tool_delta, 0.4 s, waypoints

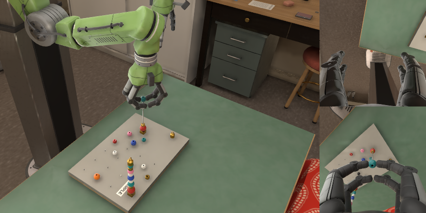R -21 576 708, 0 100 0, 94 0 35, 13, tips 18 -15 131, 18 14 131, -18 9 129, -18 -8 129. L 28 503 1025, 0 100 0, -34 0 -94, 126, tips 18 74 147, 18 -74 147, -18 -74 147, -18 74 147. Base. Camera 726, 2 63 77, 100 -4 0

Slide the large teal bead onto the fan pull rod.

R503500543500519500487t500503498i500495498m500500501r500500500 L500500500 B500500500
